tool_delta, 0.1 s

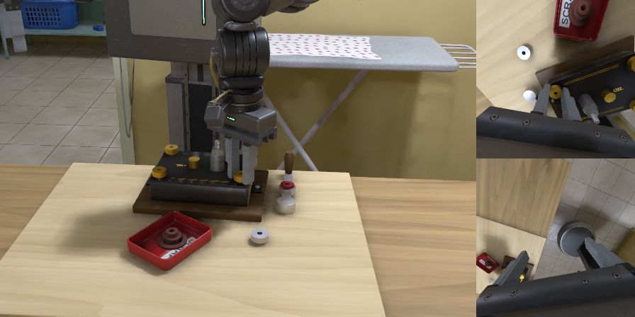R -417 253 1002, 0 100 -1, -48 1 87, 110. L 8 428 798, 0 100 0, -75 0 66, 23. Base. Camera 1390, 0 45 89, 100 -1 0

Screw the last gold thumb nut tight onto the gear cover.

R500500500 L500500500500500557478 B500500500
